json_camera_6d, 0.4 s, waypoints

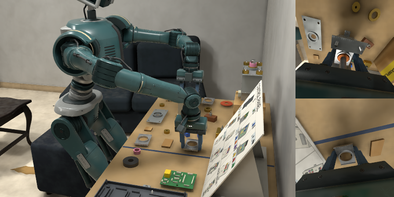R 163 176 1265, 8 85 51, -96 -8 28, 53. L 182 -5 1484, -2 98 22, 96 9 -28, 53. Base. Camera 649, -3 -93 -37
{"right": {"position": [0.163, 0.176, 1.265], "rotation": [-0.276, 0.514, -0.812, -0.958, -0.076, 0.277], "gripper": 0.053}, "left": {"position": [0.182, -0.005, 1.484], "rotation": [0.288, -0.202, 0.936, 0.957, 0.086, -0.276], "gripper": 0.053}, "base": [0.000, 0.000, 0.000]}

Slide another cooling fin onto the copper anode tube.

{"right": {"position": [0.163, 0.176, 1.266], "rotation": [-0.278, 0.514, -0.812, -0.957, -0.077, 0.279], "gripper": 0.043}, "left": {"position": [0.182, 0.004, 1.488], "rotation": [0.288, -0.202, 0.936, 0.957, 0.085, -0.276], "gripper": 0.043}, "base": [0.000, 0.000, 0.000]}
